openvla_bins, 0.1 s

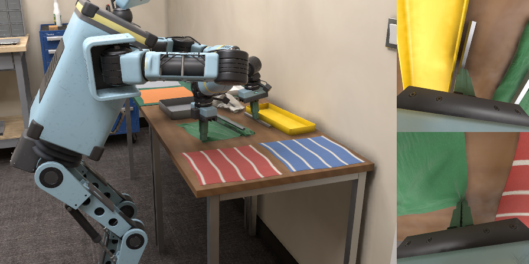R 19 18 1676, 0 94 34, 49 29 -82, 2. L 234 -67 1885, 15 91 38, -90 28 -34, 0. Base. Camera 1381, -1 -94 -34

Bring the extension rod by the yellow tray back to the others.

128 128 128 128 128 128 0 126 128 128 128 128 128 1 128 128 128
